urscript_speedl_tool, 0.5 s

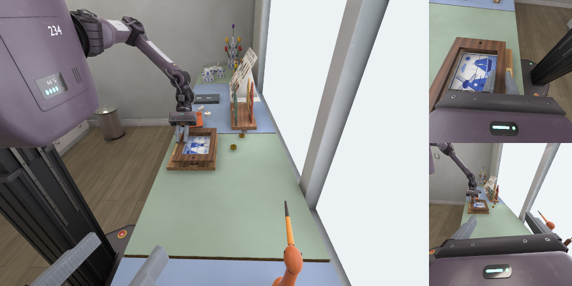R -124 233 129, 37 7 93, 90 -29 -34, 110. L -153 427 691, -4 59 -80, -100 0 5, 21. Base. Camera 482, -2 54 84, 100 4 0

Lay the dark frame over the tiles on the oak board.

speedl(in_tool([0.000, 0.000, 0.000, 0.00, 0.00, 0.00]), a=5) # right
rq_move(0) # right
speedl(in_tool([-0.007, 0.001, 0.006, 0.01, 0.00, -0.01]), a=5) # left
rq_move(229) # left
set_base([0.000, 0.000, 0.000])
